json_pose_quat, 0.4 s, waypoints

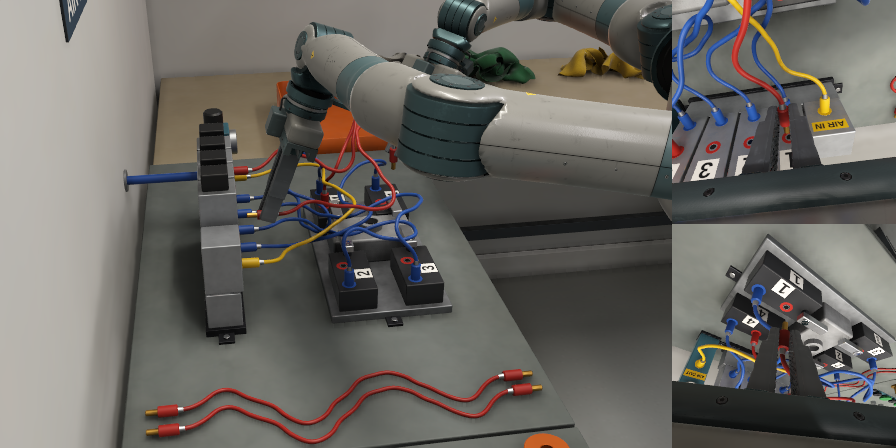R 503 -319 984, 44 35 -83, -62 78 0, 13. L 719 -75 994, 34 5 -94, -14 99 0, 13. Base. Camera 629 1043 1583, -1 -88 -48, -100 1 0
{"right": {"position": [0.503, -0.319, 0.984], "rotation": [0.278, -0.316, 0.902, 0.096], "gripper": 0.013}, "left": {"position": [0.719, -0.075, 0.994], "rotation": [0.174, -0.070, 0.982, 0.013], "gripper": 0.013}, "base": [0.000, 0.000, 0.000]}

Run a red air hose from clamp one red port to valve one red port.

{"right": {"position": [0.524, -0.303, 0.940], "rotation": [0.280, -0.315, 0.902, 0.097], "gripper": 0.000}, "left": {"position": [0.719, -0.074, 0.993], "rotation": [0.172, -0.067, 0.983, 0.009], "gripper": 0.000}, "base": [0.001, 0.000, 0.000]}
